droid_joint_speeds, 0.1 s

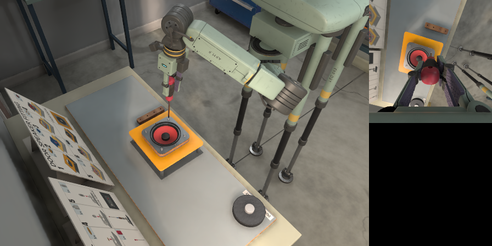R joints -53 113 57 99 59 108 14, 643 -44 250, 7 -10 -99, -96 -28 -3, 28. Torso joints 605. Base. Camera 1056 568 921, -40 -52 -75, -79 61 0

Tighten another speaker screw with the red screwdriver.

[-0.27, 0.23, 0.14, 0.05, -0.13, -0.20, -1.25, 0.84, 0.000, 0.000, 0.000, 0.00]
